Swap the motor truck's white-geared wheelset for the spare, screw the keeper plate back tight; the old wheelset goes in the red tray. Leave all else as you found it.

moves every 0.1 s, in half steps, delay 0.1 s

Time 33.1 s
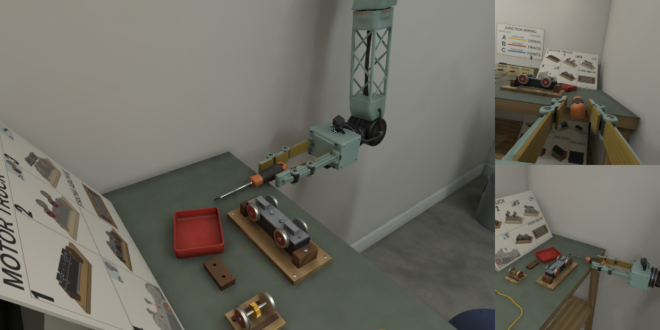C532 R517612427419505442442500581054e582490480

R502500501500500500460
R502500501500500500460
R500500500500500500460
R498500499500500500460
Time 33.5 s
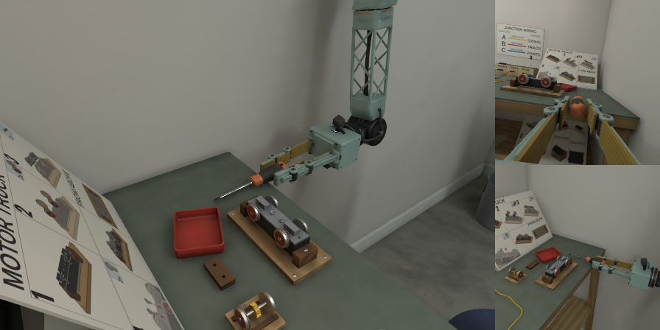C532 R517612427419505442442500581035e582489480

R500500500500500500490
R500500500500500500490
R500500500500500500490
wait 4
R500482500
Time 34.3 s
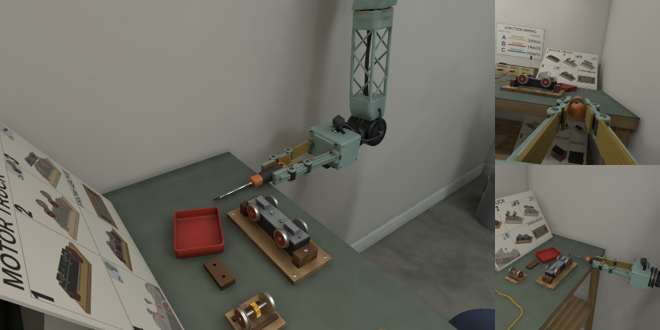C532 R517612427419505442442500581032e582489480

R500462500502500497500
R501442498504500488500
R502432501506500480500
R500430500508500474500
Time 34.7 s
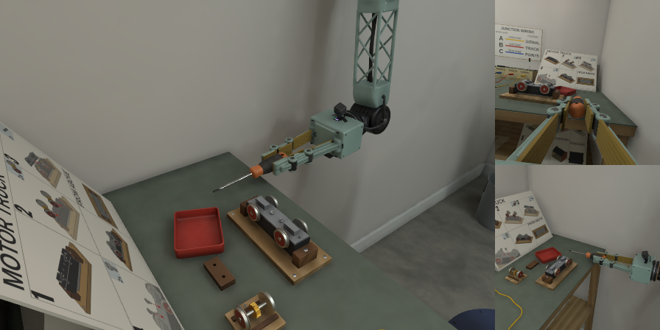C532 R517603427419510443443502582032e583480478

R498438499508498471500
R497446498509500470500
R496446499510502468500
R493446495511504466500
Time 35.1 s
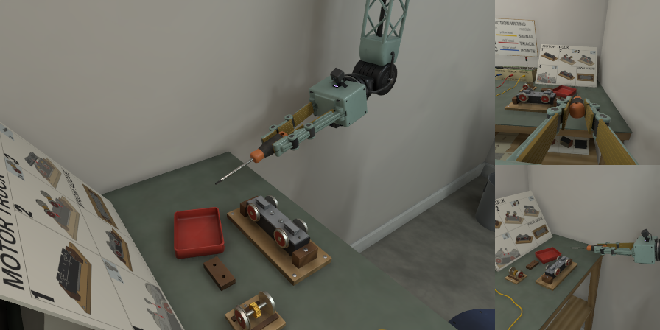C532 R517590427422530445445509583032e590450469

R490446493511504466500
R489446492511504466500
R485444490512506465500
R482444487515508464500
